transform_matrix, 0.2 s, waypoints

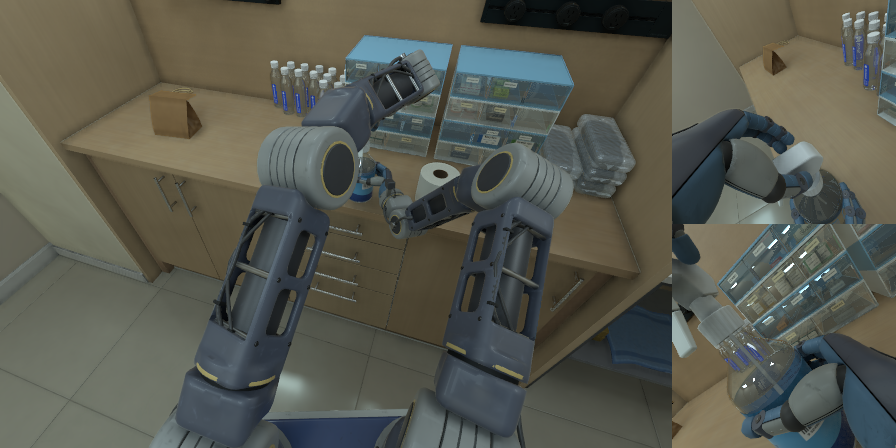R 868 -90 90, 55 83 0, 83 -55 0, 70, tips 13 -2 105, 17 81 106, 3 81 106, -11 80 102. L 865 -89 226, 41 -14 -90, -32 -95 0, 34, tips 13 -19 104, 20 -65 106, 5 -65 105, -8 -34 55. Camera 143 -2 633, 69 -2 -72, -2 -100 0
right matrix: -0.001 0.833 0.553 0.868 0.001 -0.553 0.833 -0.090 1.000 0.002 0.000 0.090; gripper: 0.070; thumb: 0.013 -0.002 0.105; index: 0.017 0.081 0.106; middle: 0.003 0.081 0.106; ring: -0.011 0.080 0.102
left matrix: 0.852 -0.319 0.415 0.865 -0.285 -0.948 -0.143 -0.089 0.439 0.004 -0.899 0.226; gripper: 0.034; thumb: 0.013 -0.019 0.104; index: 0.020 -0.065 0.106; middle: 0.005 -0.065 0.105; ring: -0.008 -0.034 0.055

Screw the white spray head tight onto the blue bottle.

right matrix: 0.000 0.833 0.553 0.868 0.000 -0.553 0.833 -0.090 1.000 0.000 0.000 0.089; gripper: 0.055; thumb: 0.015 0.043 0.098; index: 0.017 0.056 0.106; middle: 0.004 0.066 0.105; ring: -0.011 0.073 0.103
left matrix: 0.853 -0.319 0.414 0.865 -0.285 -0.948 -0.142 -0.089 0.438 0.003 -0.899 0.226; gripper: 0.043; thumb: 0.013 -0.011 0.104; index: 0.020 -0.067 0.105; middle: 0.005 -0.067 0.106; ring: -0.008 -0.033 0.055
